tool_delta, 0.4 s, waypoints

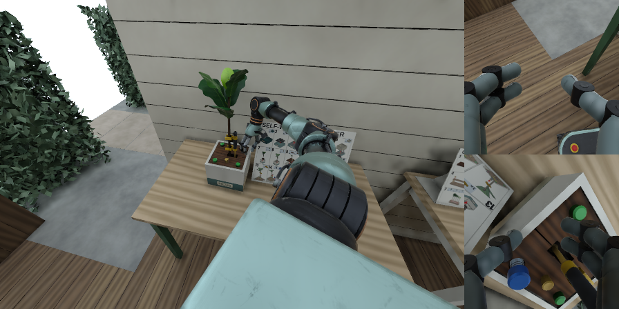R 85 573 636, -17 96 -22, -76 -27 -59, 40, tips 0 -29 145, 12 28 147, -12 28 146. L -349 646 -138, -60 63 49, 69 11 71, 42, tips 0 30 146, 12 -29 147, -12 -29 146. Base. Head -56 43. Camera 1601, 0 69 73, 100 0 0

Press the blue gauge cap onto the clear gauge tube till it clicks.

R548542527481525542501t500500500i500500500m500500500 L500500500500500500501t500500500i500500500m500500500 B500500500
